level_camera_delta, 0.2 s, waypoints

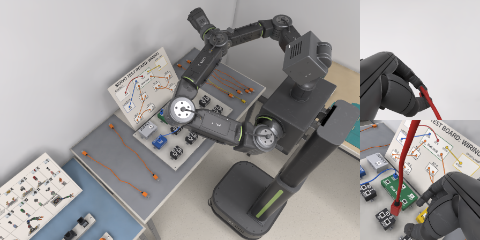R 103 998 935, 5 91 -40, -94 18 30, 19, tips 13 18 104, 12 62 106, 5 36 63, -9 34 55, -18 33 50. L 49 645 927, -28 52 81, 43 82 -38, 2, tips 13 -28 104, 14 -48 105, 5 -38 53, -9 -36 47, -18 -35 43. Base. Camera 2067, -1 84 55, 100 2 0

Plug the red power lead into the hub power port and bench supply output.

R493501479500497497499t500500500i500500500m500500500r500500499l500500500 L500500500500500500498t503480492i504518492m500500500r500501500l500500500 B500500500
